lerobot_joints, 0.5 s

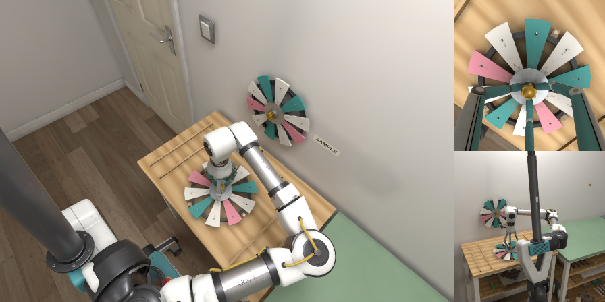R joints 104 31 -81 109 -86 99 -23, 479 -28 48, 0 0 -100, 19 -98 0, 29, tips 0 -21 199, 18 10 199, -17 10 199. Torso joints 184. Camera 223 -313 867, 40 39 -83, 71 -71 1
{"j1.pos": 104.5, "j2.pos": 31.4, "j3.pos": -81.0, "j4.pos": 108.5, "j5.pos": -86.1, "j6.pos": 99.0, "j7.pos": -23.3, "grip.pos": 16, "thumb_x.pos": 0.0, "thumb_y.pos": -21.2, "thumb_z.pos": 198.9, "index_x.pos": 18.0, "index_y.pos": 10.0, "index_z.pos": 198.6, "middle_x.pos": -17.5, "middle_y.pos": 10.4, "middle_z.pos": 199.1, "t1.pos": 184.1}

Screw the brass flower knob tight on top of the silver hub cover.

{"j1.pos": 106.3, "j2.pos": 31.6, "j3.pos": -83.0, "j4.pos": 108.4, "j5.pos": -85.0, "j6.pos": 97.4, "j7.pos": 51.6, "grip.pos": 8, "thumb_x.pos": 0.0, "thumb_y.pos": -14.2, "thumb_z.pos": 197.0, "index_x.pos": 10.0, "index_y.pos": 6.1, "index_z.pos": 196.2, "middle_x.pos": -9.3, "middle_y.pos": 4.1, "middle_z.pos": 196.2, "t1.pos": 183.5}
